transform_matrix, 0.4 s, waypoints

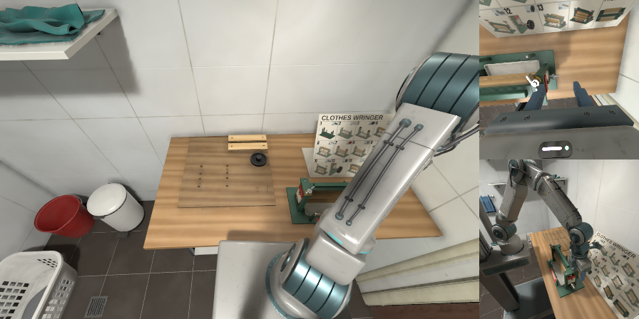R 397 -391 974, 1 -1 -100, 4 -100 1, 56. Base. Camera -1 151 1566, 62 1 -78, 2 -100 0
matrix: 0.999 0.036 0.007 0.397 0.036 -0.999 -0.011 -0.391 0.006 0.011 -1.000 0.974; gripper: 0.056
base: 0.000 0.000 0.000

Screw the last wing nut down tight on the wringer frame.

matrix: 0.981 0.192 0.000 0.396 0.192 -0.981 -0.013 -0.360 -0.003 0.013 -1.000 0.974
base: 0.000 0.000 -0.002
